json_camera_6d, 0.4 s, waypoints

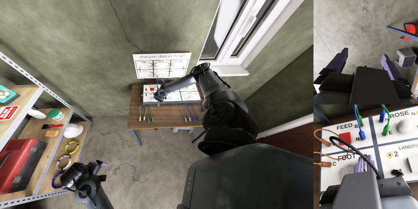R 16 -94 1019, -3 -16 99, 100 -4 3, 12. L -332 395 598, 0 54 84, 36 -78 50, 94. Base. Head -69 57. Camera 1668, 0 -54 -84
{"right": {"position": [0.016, -0.094, 1.019], "rotation": [-0.034, -0.986, -0.161, 0.999, -0.038, 0.027], "gripper": 0.012}, "left": {"position": [-0.332, 0.395, 0.598], "rotation": [-0.932, -0.304, 0.196, 0.362, -0.784, 0.505], "gripper": 0.094}, "base": [0.000, 0.000, 0.000], "head": [-1.200, 0.998]}

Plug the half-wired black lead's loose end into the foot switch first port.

{"right": {"position": [0.017, -0.092, 1.020], "rotation": [-0.035, -0.988, -0.152, 0.999, -0.040, 0.030], "gripper": 0.027}, "left": {"position": [-0.332, 0.396, 0.598], "rotation": [-0.932, -0.304, 0.196, 0.362, -0.783, 0.505], "gripper": 0.094}, "base": [0.000, 0.000, 0.000], "head": [-1.199, 0.999]}
